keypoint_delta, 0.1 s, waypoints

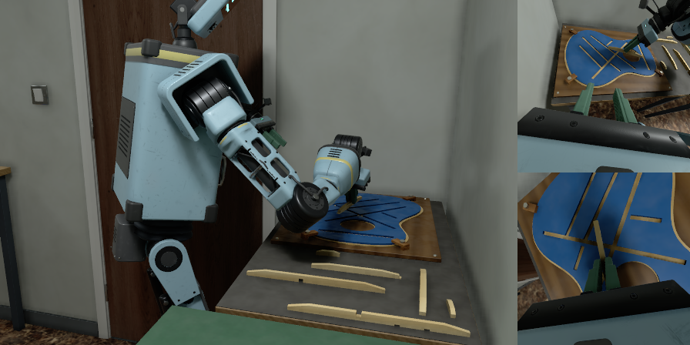R 289 429 1401, 18 87 46, 83 11 -54, 8. L 74 300 1642, 69 59 -42, -52 1 -85, 36. Base. Camera 1360, 0 24 97, 100 0 0

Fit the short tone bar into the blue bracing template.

R512498586538499485517498484 L500501500500498500500498500 B500500500
